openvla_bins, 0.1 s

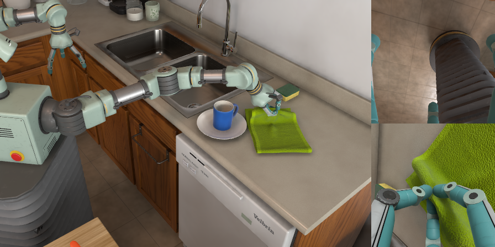R 353 -55 1449, 62 48 62, -74 62 26, 3, tips 0 -10 144, 8 3 143, -9 5 144. L -526 -263 1610, -1 78 62, 99 9 -9, 142, tips 0 82 147, 71 -41 147, -71 -41 147. Camera 936, 1 -78 -62

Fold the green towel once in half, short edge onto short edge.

128 136 114 128 129 129 28 128 128 128 128 128 128 128 128 128 128 128 128 128 128 128 255 128 128 128 128 128 128 128 128 128
